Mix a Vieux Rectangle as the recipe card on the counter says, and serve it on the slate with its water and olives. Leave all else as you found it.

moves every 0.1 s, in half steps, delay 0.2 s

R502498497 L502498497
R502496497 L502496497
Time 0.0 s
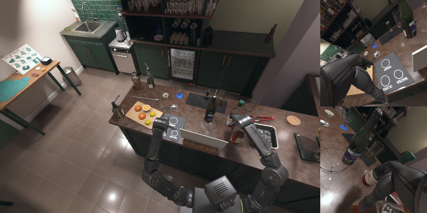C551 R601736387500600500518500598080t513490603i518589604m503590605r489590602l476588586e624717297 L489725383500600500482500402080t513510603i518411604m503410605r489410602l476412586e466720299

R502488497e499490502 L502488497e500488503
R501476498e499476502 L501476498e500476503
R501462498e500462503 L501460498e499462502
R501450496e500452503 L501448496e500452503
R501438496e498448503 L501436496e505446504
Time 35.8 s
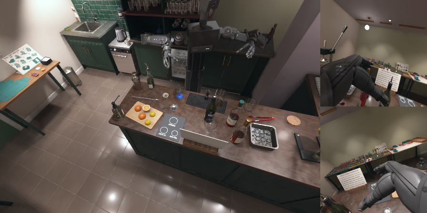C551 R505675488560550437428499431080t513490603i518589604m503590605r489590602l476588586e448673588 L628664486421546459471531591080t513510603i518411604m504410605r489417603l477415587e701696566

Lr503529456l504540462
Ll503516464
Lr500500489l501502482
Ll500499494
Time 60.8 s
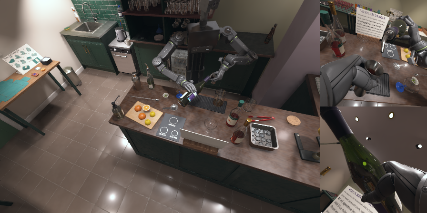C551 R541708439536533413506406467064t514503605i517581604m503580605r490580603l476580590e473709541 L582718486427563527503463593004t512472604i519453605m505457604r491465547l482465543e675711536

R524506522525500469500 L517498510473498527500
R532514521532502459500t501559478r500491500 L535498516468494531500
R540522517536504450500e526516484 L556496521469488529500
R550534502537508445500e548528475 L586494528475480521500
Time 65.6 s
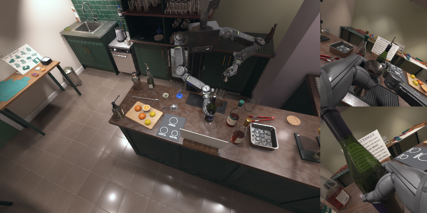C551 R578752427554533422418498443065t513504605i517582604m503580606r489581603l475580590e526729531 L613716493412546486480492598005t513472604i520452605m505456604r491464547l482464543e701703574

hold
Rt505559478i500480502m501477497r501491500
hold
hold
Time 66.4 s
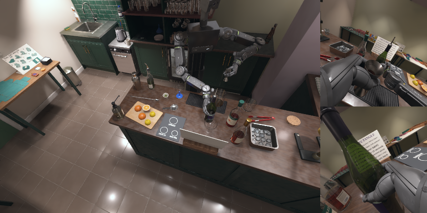C551 R578752427554533422418498443065t512504605i517582604m503580606r489581602l475580590e526729531 L613716493412546486480492598005t513472604i520452605m505456604r491464547l482464543e701703574

Rt500499500i500501500m500501500r500501500l500501500 L498510476491496489500
Rt500499500i500501500r500502500l500502499 L508518449480492476500
R498498503t500499500i500502500m500502500r500502500l500503499 L518526421472488467500
Ri500502500m500503500r500503500l500504498 L520536401466484458500
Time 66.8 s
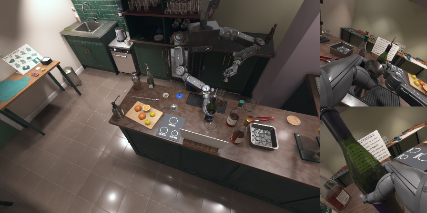C551 R578752427554533422418498442069t512501605i517584604m503581606r489582602l475579590e526729531 L613717490414549484479496598005t513472604i520452605m505456604r491464547l482464543e699707571

Rt501496499i500504500m500507500r500506500l500506497 L513544393463482456500
Rt501489498i501508498m500511497r500512497l500508495 L489552403466482458500
Rt501486498i501513494m501515494r500515493l501510494 L464556420471486464500
Rt500485495i502517488m501516490r500516490l501512491 L456546445480490476500
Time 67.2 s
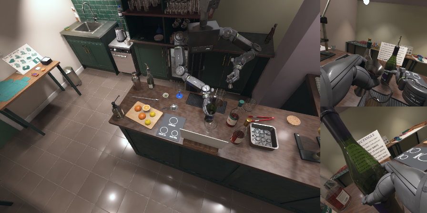C551 R578752427554533422418498443077t512499604i517590603m503587606r489587603l476583588e526729531 L616724473429562467473520594005t513472604i520452605m505456604r491464547l482464543e691718563

R496496505t500486493i501517486m501517488r501514490l499514489 L459534468486492485500
R492494511t498489494i500508493r501510492 L475518487493496493500
R486490519t498494496i500500499m500505496l499505495
R475482534t501498498i500496504m500499501r500501499l500502498
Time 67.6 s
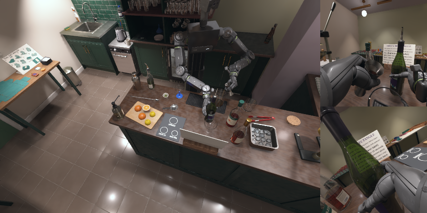C551 R578752427554533422418498443080t512481599i518608591m504606594r489606592l476597579e526730532 L611732463439566456471534590005t513472604i520452605m505456604r491464547l482464543e680728558

R467476545i500495504m500496503r500498502l501499501
R461472553i500495504m500495504r500496503
R461472553500500500500t500501500i500496503m500495503r500496504
R467476545i500497502m500496503r500496504
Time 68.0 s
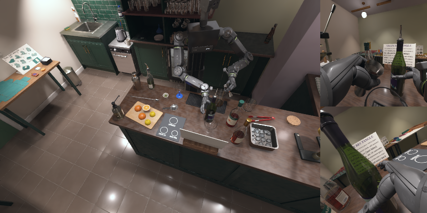C551 R574749433554534422418498443080t513477596i518605594m504607594r490608590l476600576e517733535 L610732463440566455471534589005t513472604i520452605m505456604r491464547l482464543e680728558

R475482534r500497503e463504513
Re478498504
R493494510 L499498502
hold
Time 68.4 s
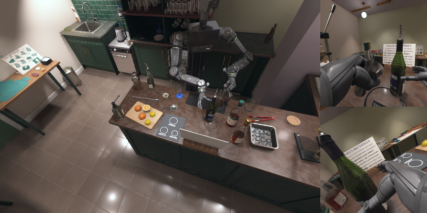C551 R569746440553534422418498443080t513477596i518601597m504602597r490603595l476599577e510734538 L610732463440566455471535589005t513472604i520452605m505456604r491464547l482464543e680728558

hold
hold
hold
hold
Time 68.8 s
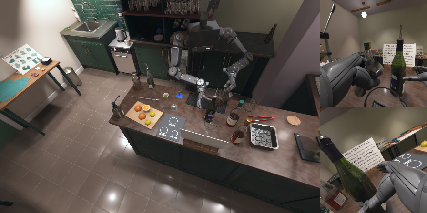C551 R569746440554534422418498443080t513478596i518601597m504602598r490603595l476599577e510734538 L610732463440566455471534589005t513472604i520452605m505456604r491464547l482464543e680728558

hold
hold
Lt501490497
hold
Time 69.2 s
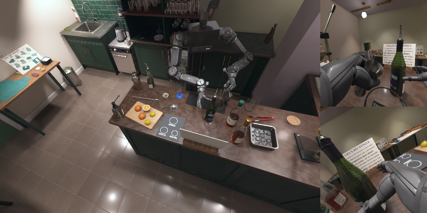C551 R569746440554534422418498443080t513478596i518601597m504602598r490603595l476599577e510734538 L610732463440566455471534589005t513472604i520452605m505456604r491464547l482464543e680728558

hold
L500500500496500495500
L503504500493500490500
L505510496486500478500
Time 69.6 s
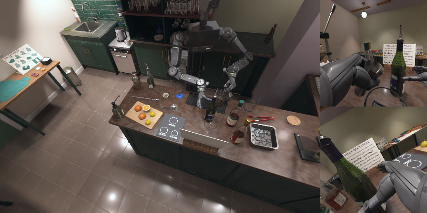C551 R569746440554534422418498443080t513478596i518601597m504602598r490603595l476599577e510734538 L610732463440566455471535589004t512472604i520452605m505456604r491464547l482464543e680728558

L506514495480500470500e497504500
L506516495477500464500
L506518495474500461500
L505516496475500462500
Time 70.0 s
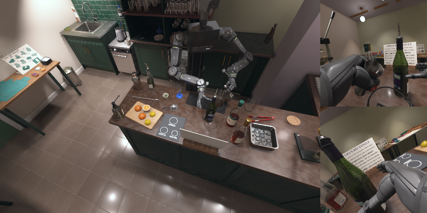C551 R569746440554534422418498443080t513478596i518601597m504602598r490603595l476599577e510734538 L611734462448569449476545586004t512472604i520452605m505456604r491464547l482464543e679729558

L504514498477500466500
L503510500481500469500t503491498
L502508501481498471500
L499506502482498474500t502490497i499507498m500503498
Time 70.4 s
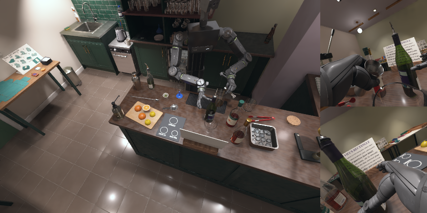C551 R569745440554534422418498443080t513478596i518601597m504602598r490603595l476599577e510734538 L613737460463571440487561578004t512472604i520452605m505456604r491464547l482464543e678731560

L498506503483500475500
L498506503483500475500
L498506503484500474500
L498504503483500473500
